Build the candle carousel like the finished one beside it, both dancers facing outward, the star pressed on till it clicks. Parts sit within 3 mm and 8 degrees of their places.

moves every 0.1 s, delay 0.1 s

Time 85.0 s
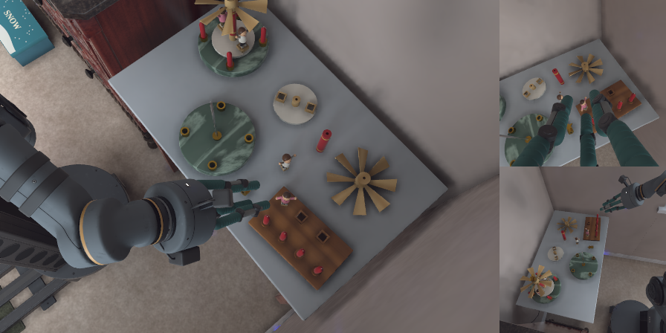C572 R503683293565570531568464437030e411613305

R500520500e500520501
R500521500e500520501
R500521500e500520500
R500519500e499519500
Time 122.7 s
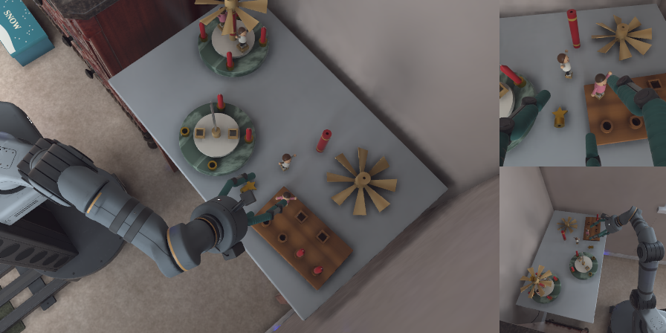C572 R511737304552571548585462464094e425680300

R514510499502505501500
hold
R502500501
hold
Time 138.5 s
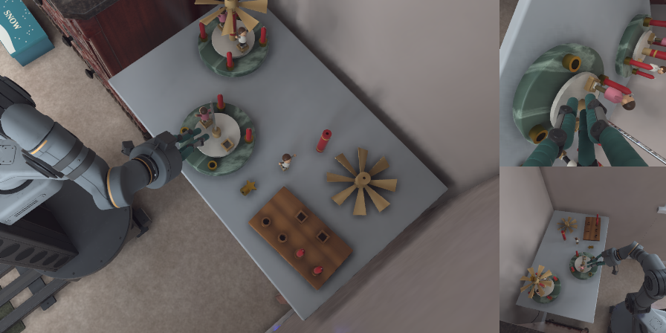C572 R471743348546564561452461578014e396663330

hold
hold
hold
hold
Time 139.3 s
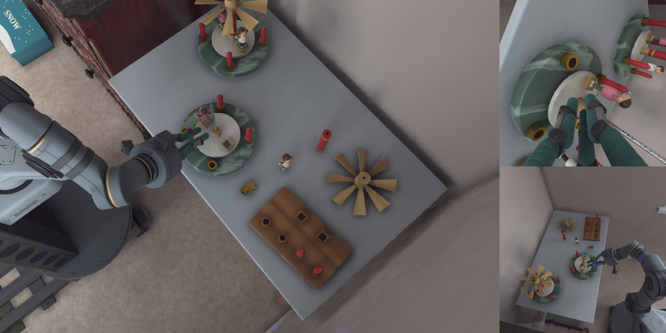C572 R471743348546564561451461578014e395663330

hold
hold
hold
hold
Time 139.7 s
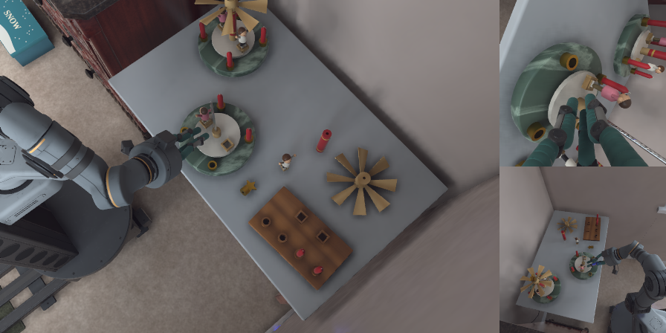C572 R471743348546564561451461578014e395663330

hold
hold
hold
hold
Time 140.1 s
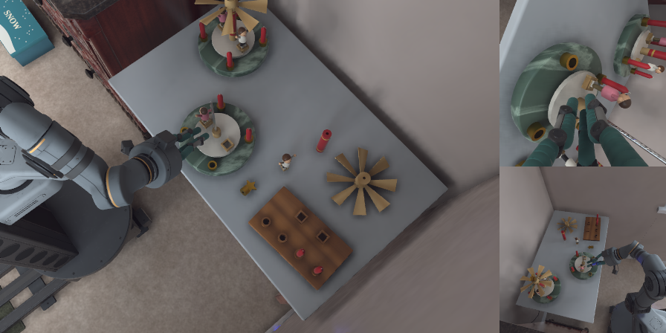C572 R471743348546564561451461578014e395663330

R500505500
R500510500
R500510500
R500506500
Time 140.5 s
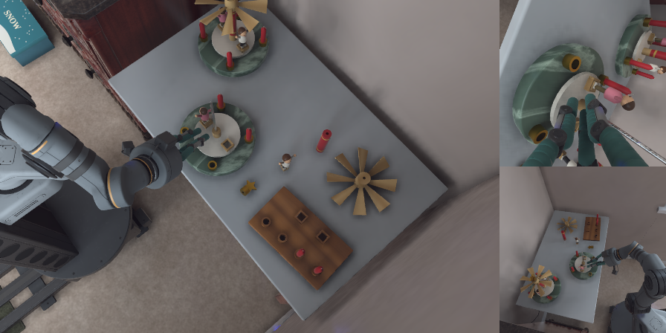C572 R471745348546564561451461578014e396663329

R500504500
hold
R499502501
R499501502499501500500
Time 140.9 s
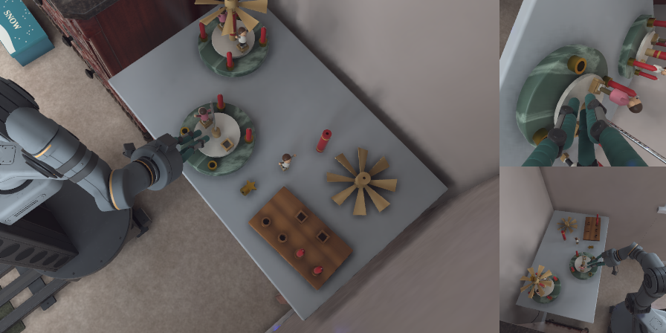C572 R471747348546564561451461578013e398664329

R500499502
R500495501
R500491500
R500488500
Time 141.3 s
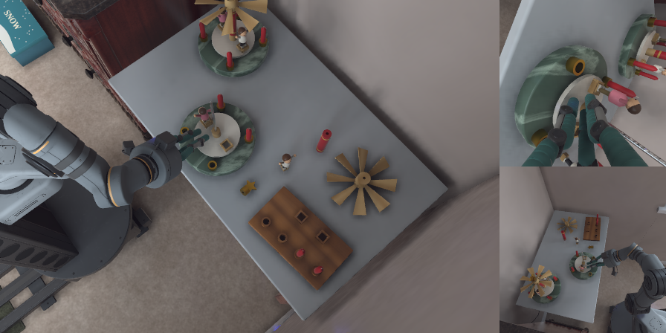C572 R471746348547565560452462579014e396663330

R500491501
R500497500
hold
hold
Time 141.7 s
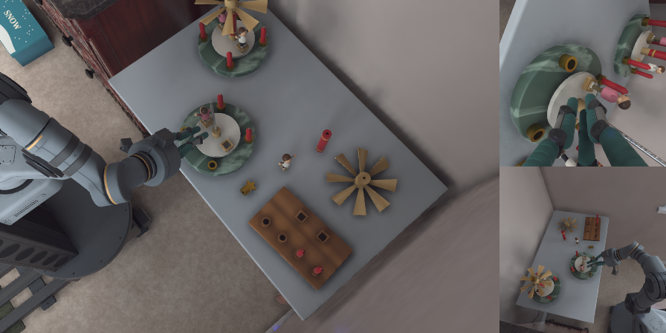C572 R471743348547565560452462579014e394663331

hold
hold
hold
hold
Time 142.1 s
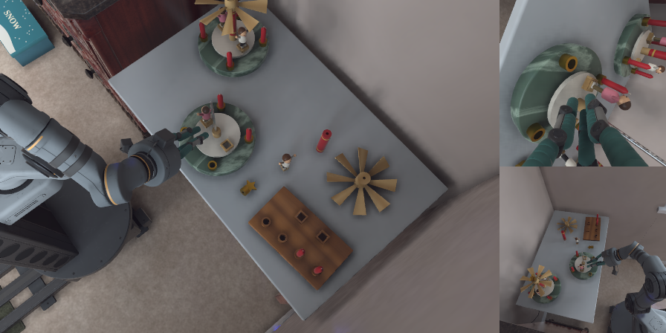C572 R471743348547565560452462579014e394663331

hold
hold
hold
hold
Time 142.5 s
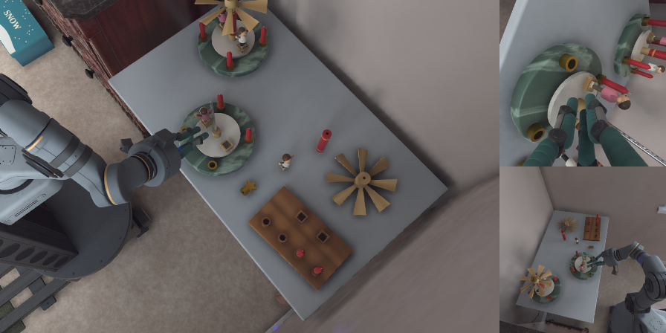C572 R471743348547565560452462579014e394663331

hold
hold
hold
hold
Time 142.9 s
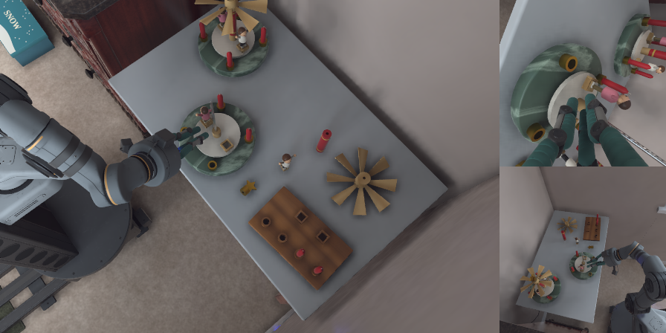C572 R471743348547565560452462579014e394663331

hold
R500492496500501501525
R503484490500503501500
R512483484499504500500
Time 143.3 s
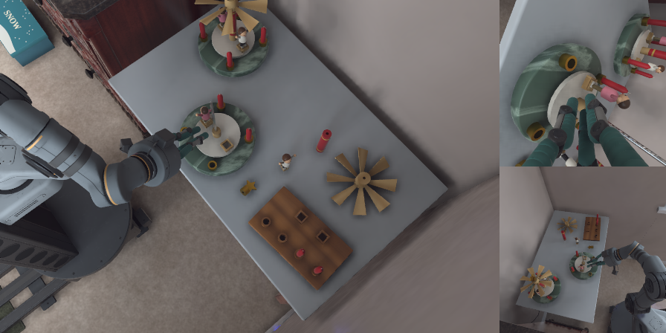C572 R471740347547565559453461580016e393663331

R524487481499506501500
R535493479499508501500
R541498479499510501500
R543501480499512501500
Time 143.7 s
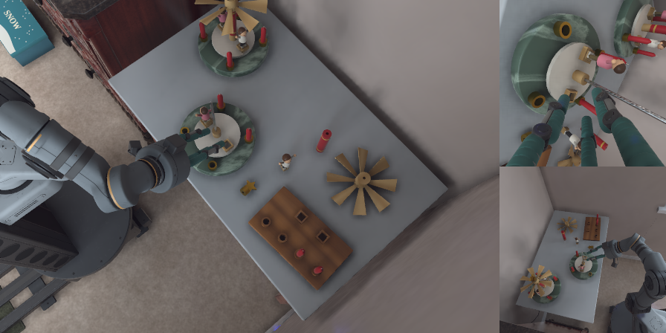C572 R483735338552567553462462584039e400664328

R544504481498512501500
R545507484498512501500
R544509486499512500500
R538510490499509500500
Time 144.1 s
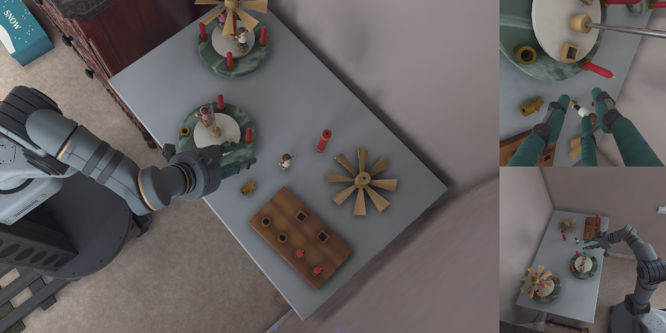C572 R500737331557570544477463590039e409667326

R531511494499507500500
R524512498499505500500
R516511502499504499500
R508506502
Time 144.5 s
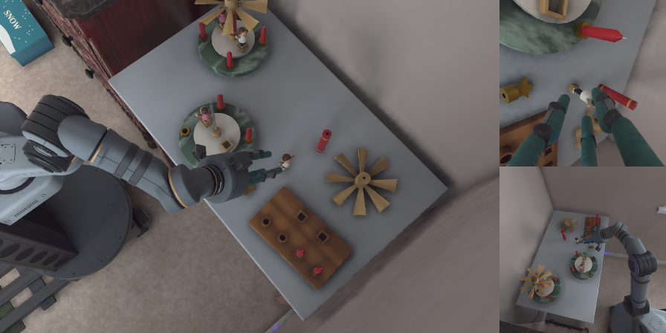C572 R515743328560571537487464592039e420672325

R502502501
R500500500
hold
hold
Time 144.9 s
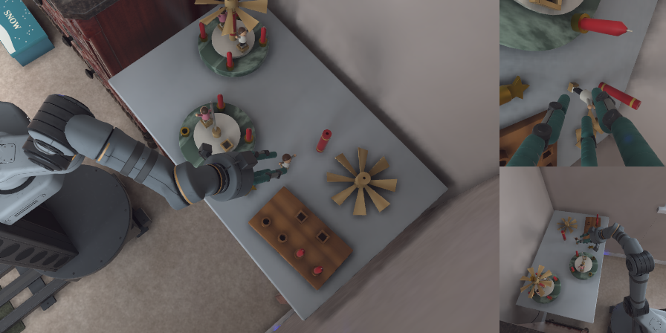C572 R516744329561571535488464593039e420672325

hold
R505507503500500501500
R510513506
R512514507
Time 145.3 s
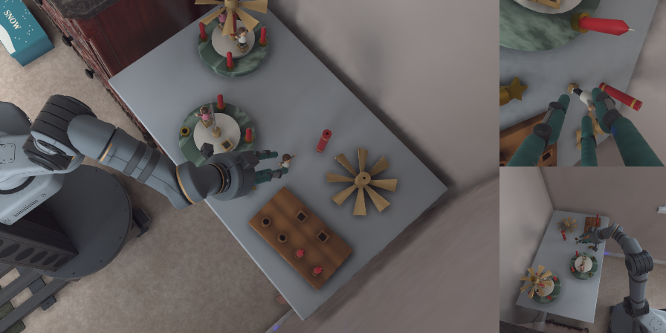C572 R518746329561571535488464593039e421673325

R510510505
R507508504
R505506503
hold
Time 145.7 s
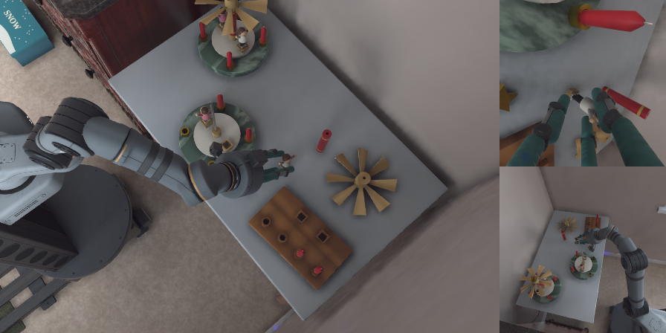C572 R522750332561571535488464593039e425676325

R501500500
hold
hold
R500500500500500500482
hold
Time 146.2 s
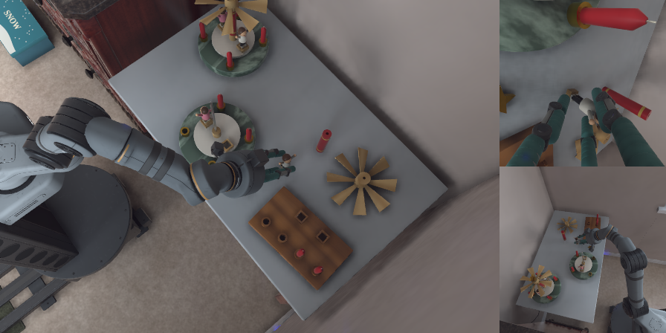C572 R522751332561571535488464593039e426676326

hold
hold
hold
hold
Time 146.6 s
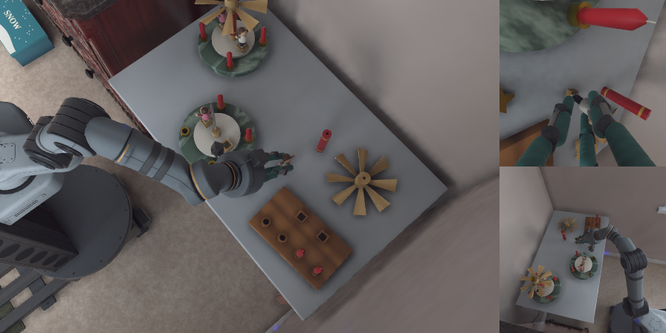C572 R522751332561571535488464593025e426676326

R500500500500500500494
hold
hold
hold
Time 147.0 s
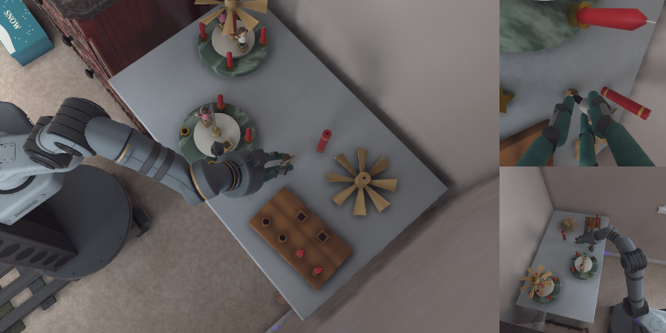C572 R522751332561571535488464593024e426676326

R500498500
R499489500
R497479501500499500500
R489472504500498500500
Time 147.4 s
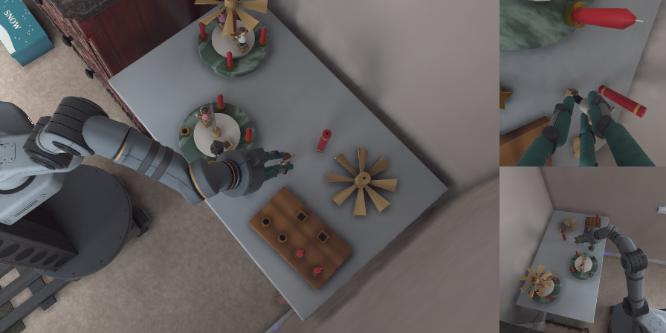C572 R522747332561571535488464593024e425676326

R479469506500497500500
R466471509500496501500
R456478512500494501500
R452485514500493501500
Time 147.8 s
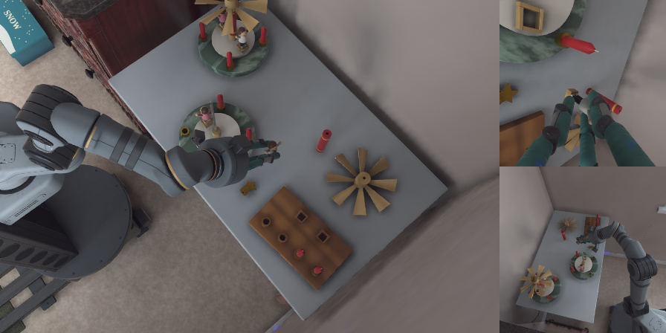C572 R511735335559571538484465592024e415670328

R451491514500494501500
R455498513500494501500
R463505512501495501500
R475512508
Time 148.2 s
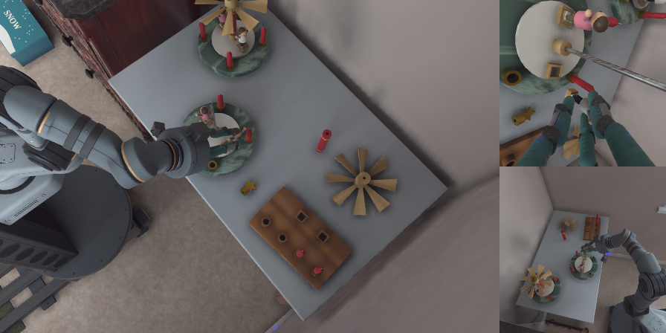C572 R491731341557571542476465591024e399664334

R486516504500498502500
R495511501
R499504500
hold
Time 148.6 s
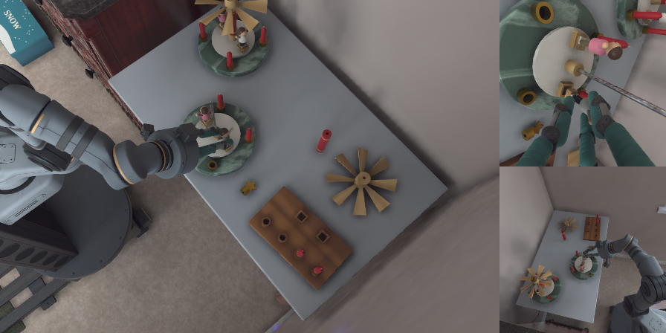C572 R485736343554571544474464590024e395663335

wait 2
R501501500
R501502501501500500500
R501503501
R500504500
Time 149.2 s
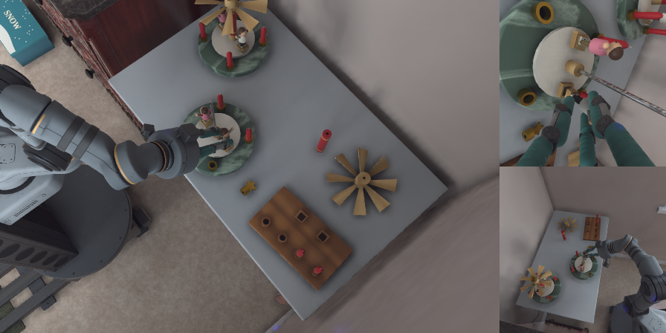C572 R485737343554571544474464590024e396663335

R500505500
R500505500
R500505500
R500505500
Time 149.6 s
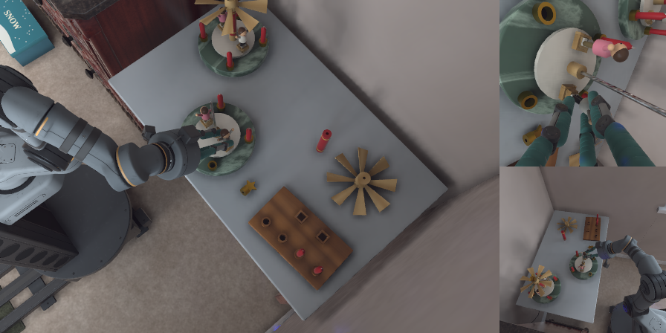C572 R485739343554571545474463589024e397663335

R500505500
R500505500
hold
hold
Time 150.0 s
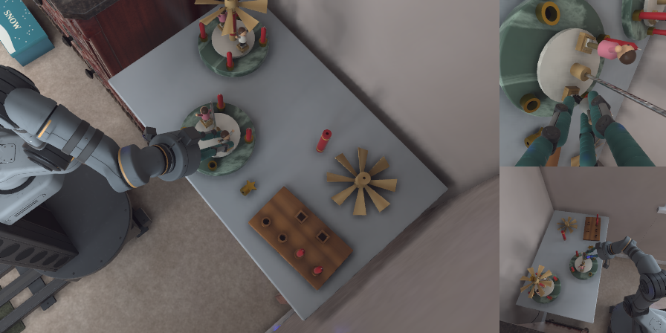C572 R486741343555571545474463589024e397664334

hold
hold
hold
hold
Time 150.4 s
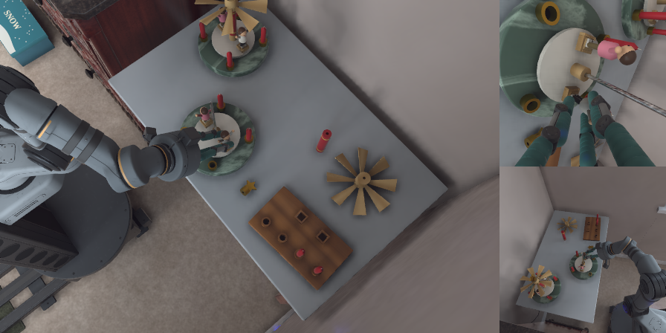C572 R485741343555571545475463589024e397664334

hold
hold
hold
hold
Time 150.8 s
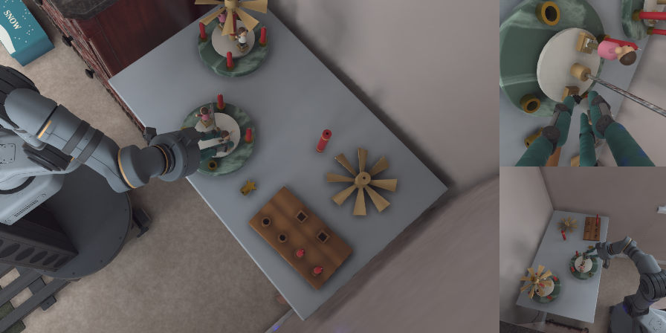C572 R485741343555571545475463589024e397664334

hold
hold
R500501500499500501514
hold
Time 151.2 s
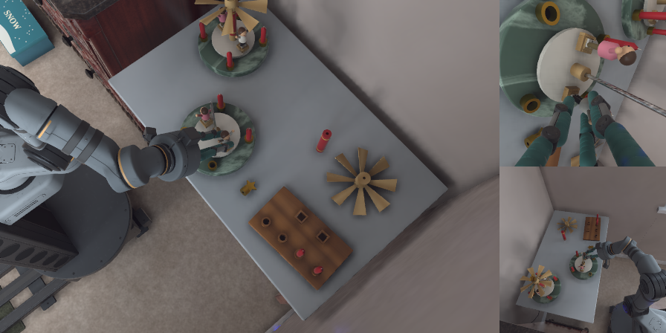C572 R485741343555571545475463589024e397664334

hold
hold
hold
hold
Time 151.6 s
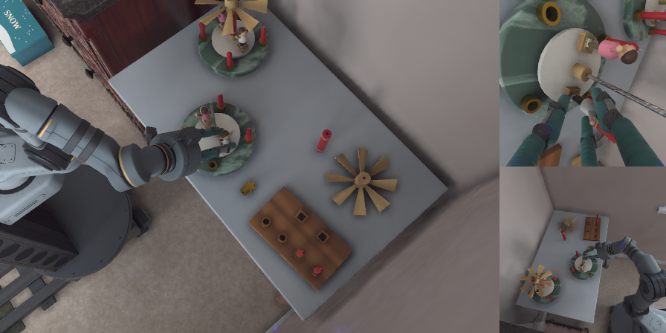C572 R485741343554572544475464590039e397664335

hold
hold
R498496498501500500500
R493487494502502500500
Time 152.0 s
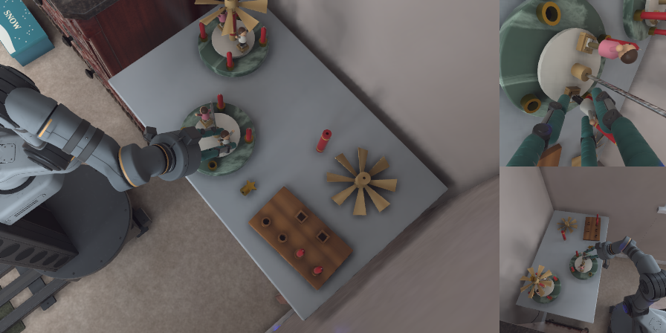C572 R485741343554572544475464590039e397664334

R490477491505506503500
R493467491510513507500
R502464493514519510500
R514467497516522511500
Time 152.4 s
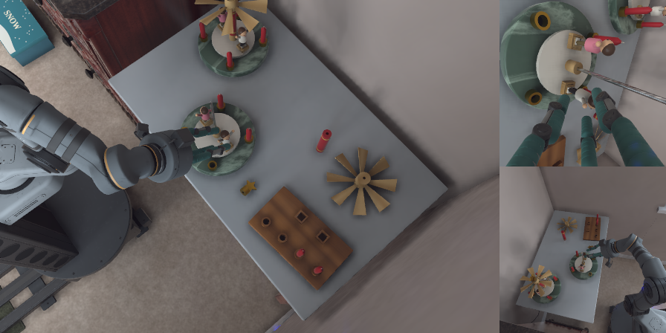C572 R482731340555571544486455588039e392663335

R523475500518523512500
R529484501518523512500
R532492501519523511500
R532498501519523511500
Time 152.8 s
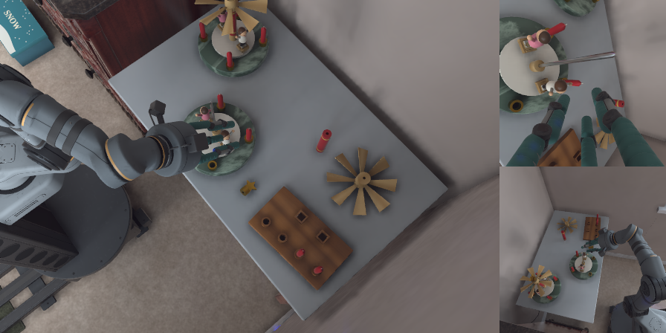C572 R493719339558570542530434569039e400664335

R532502501518523511500
R531504501518523510500
R531506500519523510500
R530508500519523510500
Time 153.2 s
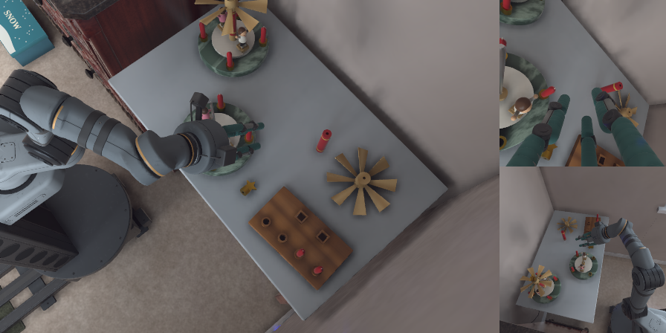C572 R505720339560569542557427538039e408667333

R531510500519524510500
R531511501519524510500
R532513501519523510500
R533515501520522510500
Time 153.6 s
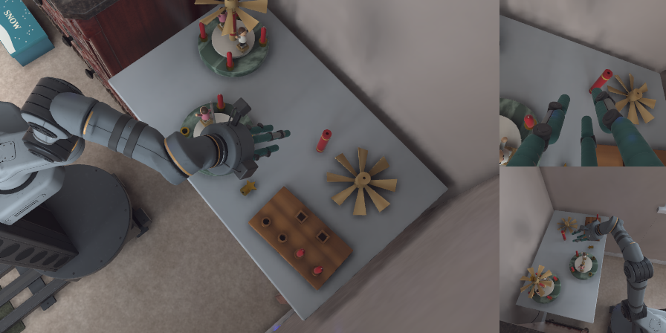C572 R518724339562567540575434494039e418671332

R534516502519521509500
R533517502517519508500
R529517503513516506500
R523516504510512504500
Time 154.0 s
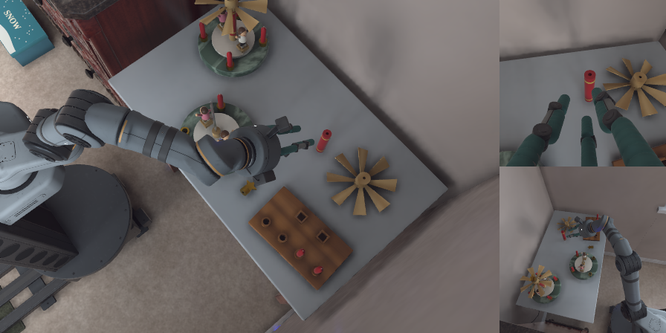C572 R533731340564566539576454454039e429680330

R516511505507508502500
R508505502
hold
hold
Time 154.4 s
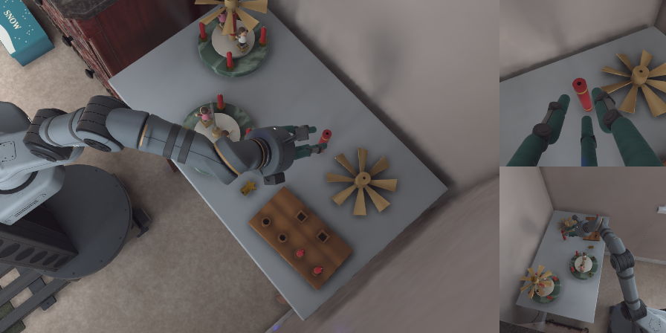C572 R540736341566565537571463440039e435684331

hold
R506506504
R511512507
R513513507
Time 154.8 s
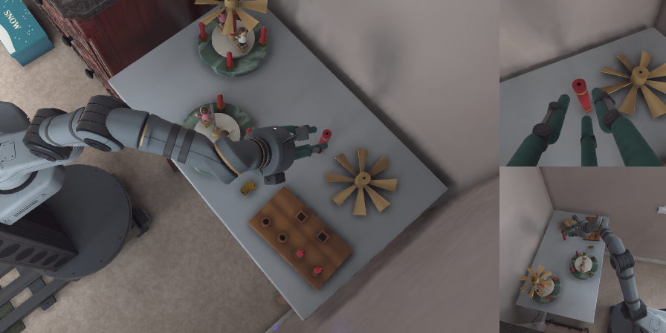C572 R541737342566565537571462440039e436685331

R511510505
R508507504
R505505503
hold
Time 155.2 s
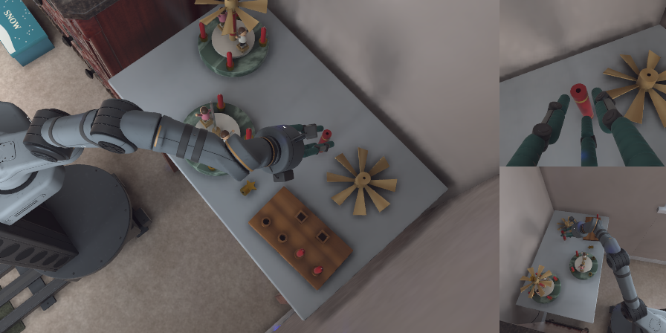C572 R546742345566565537571462440039e440689332

hold
R500500500
hold
R500500500499500500483
hold
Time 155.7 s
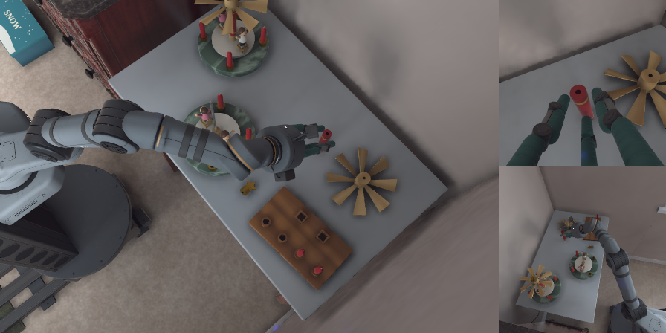C572 R546742345566565537571462440039e440690332

hold
hold
hold
hold
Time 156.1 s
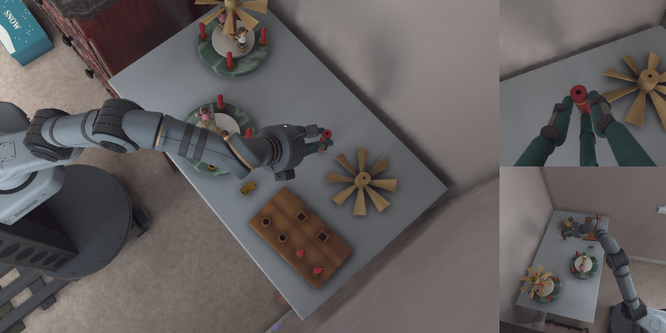C572 R546742345566565537571462441026e440690332

R500501500500500500493
R500501500500500500504
hold
hold
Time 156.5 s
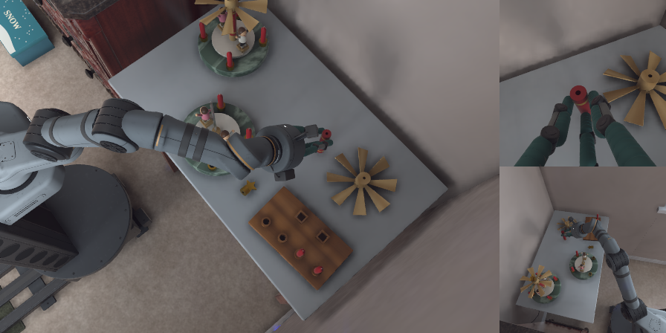C572 R546742345566565537571462441025e440690332

R500499500
R500491500
R498479500501499500500
R490470500501498500500
